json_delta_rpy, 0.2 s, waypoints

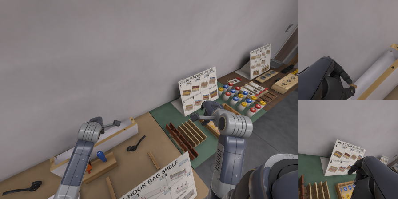R 427 -343 1218, 25 -9 -96, 91 -33 27, 42, tips 15 8 125, 15 86 126, 6 44 74, -10 40 66, -21 39 59. L 523 162 1093, 9 3 -100, -98 -19 -9, 0, tips 16 -37 124, 16 -57 125, 6 -44 69, -10 -41 62, -22 -39 56. Base. Camera 113 -17 1706, 69 -14 -71, -20 -98 0

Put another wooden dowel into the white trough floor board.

{"right": {"position": {"x": -0.6, "y": -0.1, "z": 0.1}, "rotation": {"roll": 0.0, "pitch": 0.1, "yaw": 0.0}, "thumb": {"thumb_x": 0.1, "thumb_y": 0.7, "thumb_z": -0.1}, "index": {"index_x": 0.0, "index_y": 0.1, "index_z": 0.0}, "middle": {"middle_x": 0.0, "middle_y": 0.0, "middle_z": -0.7}, "ring": {"ring_x": -0.1, "ring_y": -0.1, "ring_z": -0.5}, "little": {"little_x": -0.1, "little_y": 0.0, "little_z": 0.5}}, "left": {"position": {"x": 19.2, "y": -40.1, "z": -25.6}, "rotation": {"roll": -0.7, "pitch": 1.7, "yaw": -2.5}, "thumb": {"thumb_x": -0.4, "thumb_y": -3.0, "thumb_z": -1.4}, "index": {"index_x": -0.1, "index_y": 2.2, "index_z": -0.8}, "middle": {"middle_x": -0.1, "middle_y": 0.0, "middle_z": 0.6}, "ring": {"ring_x": -0.1, "ring_y": -0.1, "ring_z": -0.3}, "little": {"little_x": 0.3, "little_y": 0.0, "little_z": 0.0}}, "base": {"forward": -0.2, "left": 0.1, "turn_left": 0.0}}
